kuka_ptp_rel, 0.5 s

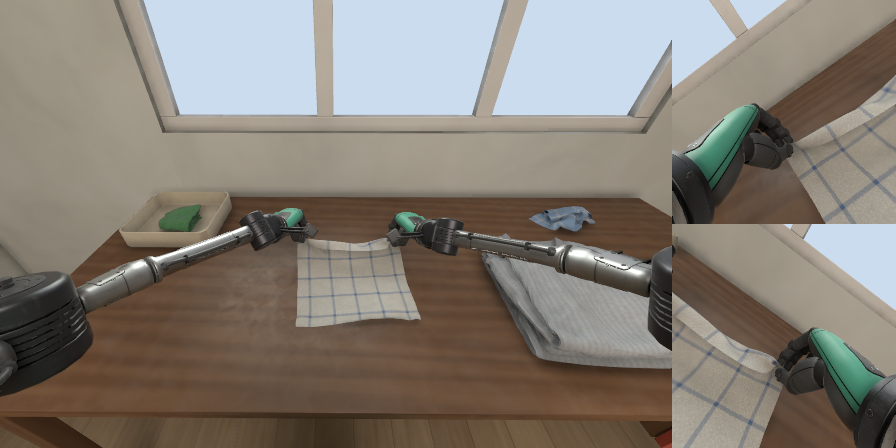R joints 83 34 -106 65 30 -18 77, 708 -160 880, 33 18 -93, 93 13 35, 0, tips 16 41 122, 21 56 124, 4 56 124, -13 52 122, -28 54 109. L joints 72 26 -84 61 32 -27 59, 717 93 887, 32 -18 -93, -93 13 -35, 0, tips 16 -41 123, 21 -54 125, 4 -54 125, -13 -49 122, -28 -52 109. Torso joints 296. Base. Head 0 32. Camera 122 0 1367, 81 0 -59, 0 -100 0

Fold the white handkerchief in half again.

R: PTP_REL {A1 -0.19, A2 5.98, A3 3.01, A4 11.07, A5 -4.77, A6 -7.61, A7 2.77}
L: PTP_REL {A1 -1.45, A2 5.22, A3 2.23, A4 15.86, A5 -10.70, A6 -14.54, A7 11.89}
L: GRIP(0.2)
SET_torso({t1 0.9})
